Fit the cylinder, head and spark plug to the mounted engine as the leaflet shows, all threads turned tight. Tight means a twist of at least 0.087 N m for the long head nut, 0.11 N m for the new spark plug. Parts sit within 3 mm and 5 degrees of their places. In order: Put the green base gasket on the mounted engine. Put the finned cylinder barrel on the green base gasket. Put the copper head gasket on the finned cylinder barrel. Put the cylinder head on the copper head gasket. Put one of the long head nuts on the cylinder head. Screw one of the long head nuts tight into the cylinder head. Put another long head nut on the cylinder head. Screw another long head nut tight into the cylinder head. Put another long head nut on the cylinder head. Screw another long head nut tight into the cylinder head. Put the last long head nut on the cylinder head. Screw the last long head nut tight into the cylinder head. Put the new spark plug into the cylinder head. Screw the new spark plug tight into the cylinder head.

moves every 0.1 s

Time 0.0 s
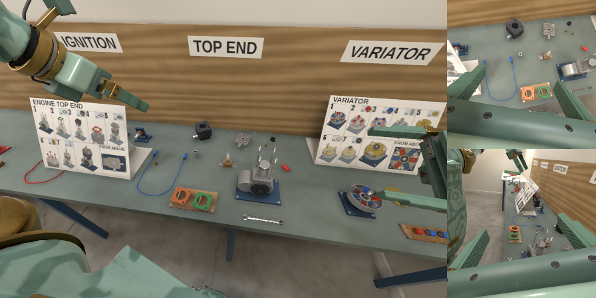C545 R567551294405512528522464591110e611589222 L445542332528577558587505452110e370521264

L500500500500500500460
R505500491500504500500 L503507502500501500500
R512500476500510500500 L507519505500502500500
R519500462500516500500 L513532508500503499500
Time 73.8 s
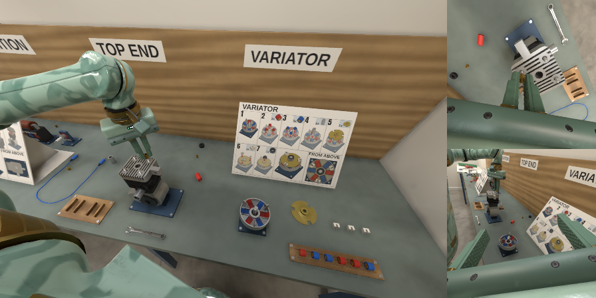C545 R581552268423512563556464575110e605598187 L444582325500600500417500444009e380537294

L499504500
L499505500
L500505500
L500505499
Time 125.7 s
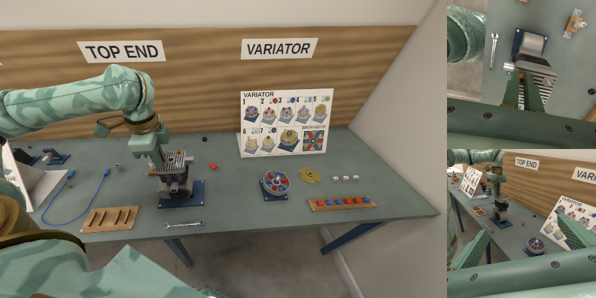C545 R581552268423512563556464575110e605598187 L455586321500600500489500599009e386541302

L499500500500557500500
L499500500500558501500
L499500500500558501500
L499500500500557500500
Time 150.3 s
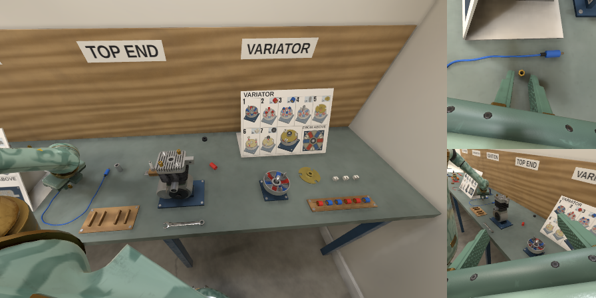C545 R581552268423512563556464575110e605598187 L346632333444582511520500598024e371538274

L489518503
L494509501
hold
hold
L500499500500500500476
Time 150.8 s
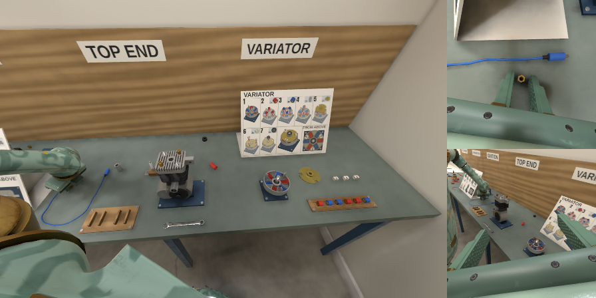C545 R581552268423512563556464575110e605598187 L343637333444582511520500598024e372539278

hold
hold
hold
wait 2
L507488500
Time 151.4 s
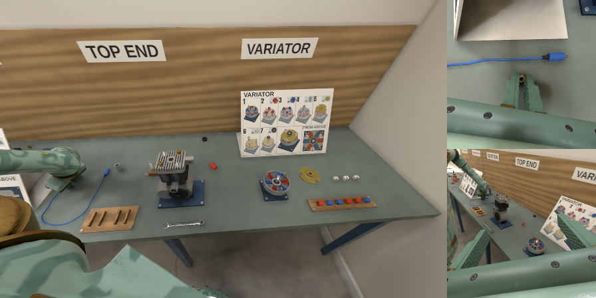C545 R581552268423512563556464575110e605598187 L343636333444582511520500598009e372539278

L517474500500502500500
L531465499500503500500
L542462498500504500500e495494482
L548462499500505500500e496498484
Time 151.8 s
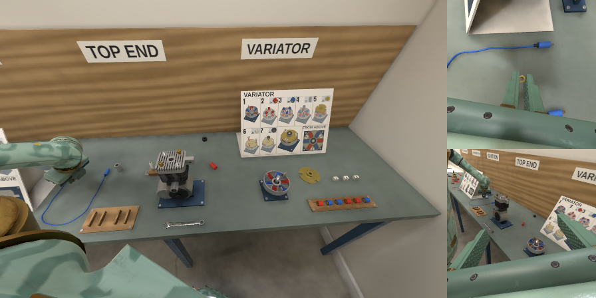C545 R581552268423511563556464575110e605598187 L356623333445582514524500597009e370536270

L551463500500505500500
L552465499500505501500
L553466499500505501500
L554466499499505500500
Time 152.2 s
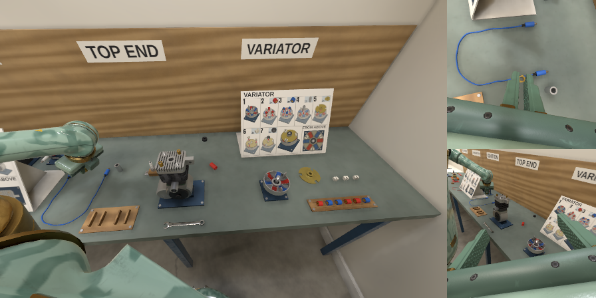C545 R581552268423512563556464575110e605598187 L376609333445582518530500595009e370535270

L554467499499505500500
L555469499500506500500
L557471499500506500500
L558472499499505500500
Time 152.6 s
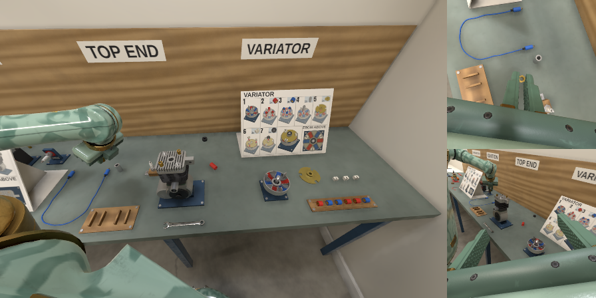C545 R581552268423512563556464575110e605598187 L403593333447582523539500592009e373536281

L556474500499505500500
L546480500500504500500
L535486500500503500500e521504532
L530489500500503500500e521493528
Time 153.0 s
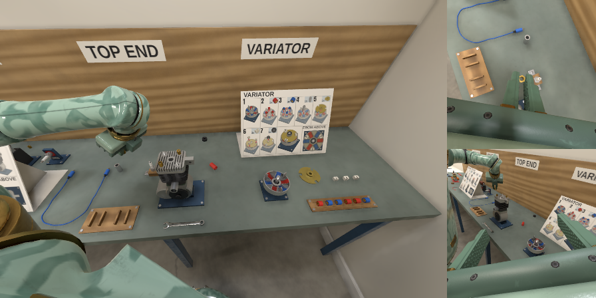C545 R581552268423512563556464575110e605598187 L423585333448582525545500589009e382540298

L529489500500503500500e522484526
L539487499500503500500e531475532
Re500501500 L552485498500504500500e545466538
Re500500501 L553488498500504500500e548465533
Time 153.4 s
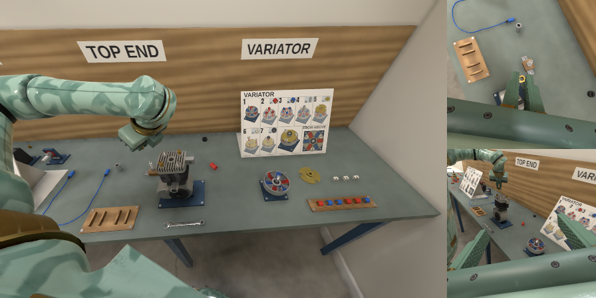C545 R581552268423512563556464575110e605598187 L441580333449582528549500587009e397530312

L545492499500504499500e542472523
L527496499
L510499499
hold
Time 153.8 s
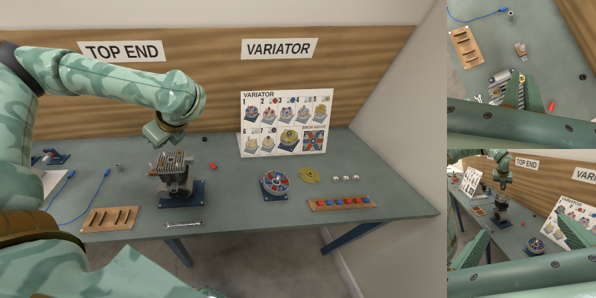C545 R581552268423512563556464575110e605598187 L453577333451582530552500585009e409522319

hold
hold
L500502500
L500504500
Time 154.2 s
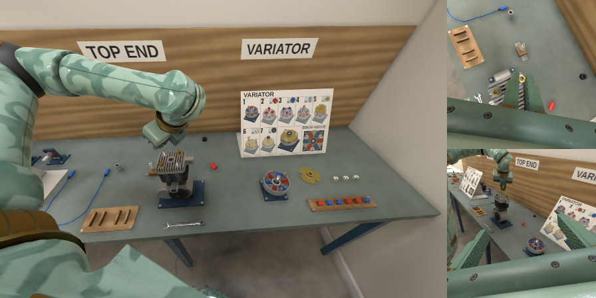C545 R581552268423511563556464575110e605598187 L453578333451582530552500585009e409522319

L500504500e502497500
L500504499
L500505499
L500505499e503501501
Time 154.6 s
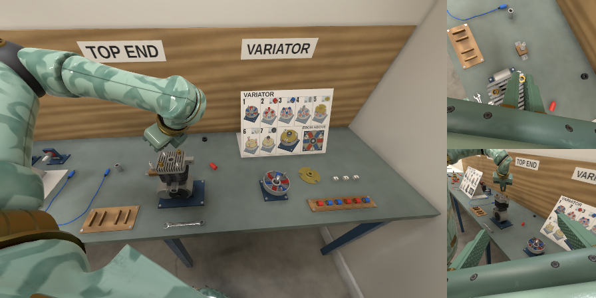C545 R581552268423511563556464575110e605598188 L453580333451582530552500585009e409522319

L500505500e502496500
L500505499
L500505499
L500504500
